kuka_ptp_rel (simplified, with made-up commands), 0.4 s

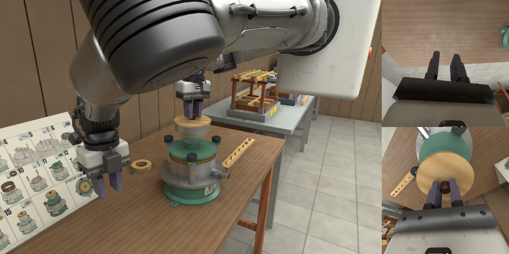R joints 72 -3 -88 104 72 -97 134, 336 139 277, 1 2 -100, 47 88 2, 21. L joints 85 87 -115 116 76 -63 18, 343 481 189, 0 0 -100, -23 -97 0, 26. Torso joints 435. Base. Camera -71 789 505, 50 -79 -34, -84 -54 1

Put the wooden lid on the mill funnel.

R: GRIP(34.5)
